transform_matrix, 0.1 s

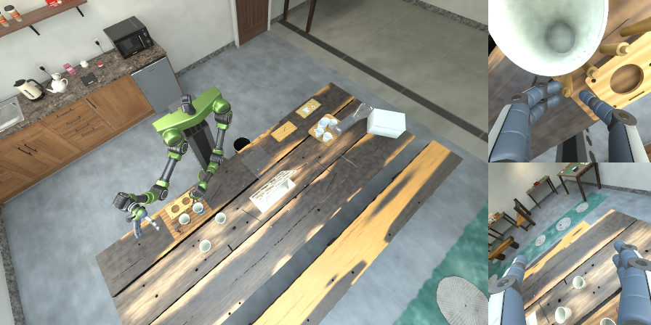R 578 -656 675, 84 -20 -51, -42 -83 -37, 126, tips 0 -75 146, 12 74 147, -12 74 147. L 356 -352 108, 0 0 -100, -71 -70 0, 28, tips 0 23 145, 12 -22 147, -12 -22 147. Base. Camera 1108 -285 1850, -39 24 -89, 63 78 -6
right matrix: 0.351 -0.422 0.836 0.578 -0.525 -0.828 -0.197 -0.656 0.775 -0.370 -0.512 0.675; gripper: 0.126; thumb: 0.000 -0.075 0.146; index: 0.012 0.074 0.147; middle: -0.012 0.074 0.147
left matrix: 0.704 -0.710 -0.002 0.356 -0.710 -0.704 -0.002 -0.352 0.000 0.003 -1.000 0.108; gripper: 0.028; thumb: 0.000 0.023 0.145; index: 0.012 -0.022 0.147; middle: -0.012 -0.022 0.147
base: 0.000 0.000 0.000

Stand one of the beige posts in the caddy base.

right matrix: 0.351 -0.422 0.836 0.578 -0.525 -0.828 -0.197 -0.657 0.775 -0.370 -0.512 0.675
left matrix: 0.704 -0.710 0.000 0.356 -0.710 -0.704 -0.006 -0.351 0.004 0.004 -1.000 0.092; thumb: 0.000 0.023 0.146
